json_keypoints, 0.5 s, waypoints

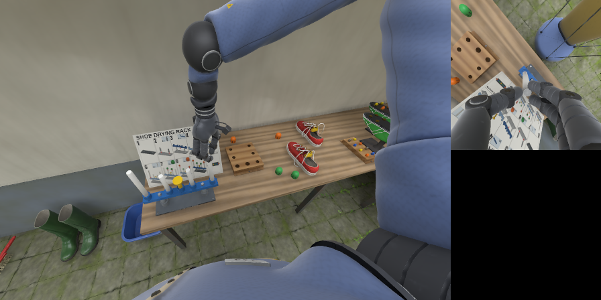R 526 -19 321, -3 2 -100, -77 63 3, 9, tips 0 -17 175, 15 13 177, -15 17 177. Base. Head -10 47. Camera 135 -17 763, 66 -11 -74, -17 -99 0
{"arm": {"points": [529.6, -21.4, 441.0, 537.6, -28.0, 320.5, 515.0, -9.6, 321.5], "thumb": [0.0, -17.0, 174.6], "index": [15.2, 12.6, 176.5], "middle": [-15.2, 16.7, 177.2]}, "base": [0.0, 0.0, 0.000], "head": [-0.169, 0.827]}

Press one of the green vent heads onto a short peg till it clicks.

{"arm": {"points": [545.4, -105.9, 461.0, 568.6, -124.0, 339.8, 516.2, -81.4, 342.2], "thumb": [0.0, -35.7, 176.3], "index": [15.2, 34.7, 178.2], "middle": [-15.2, 34.4, 177.8]}, "base": [0.0, -0.2, -0.001]}
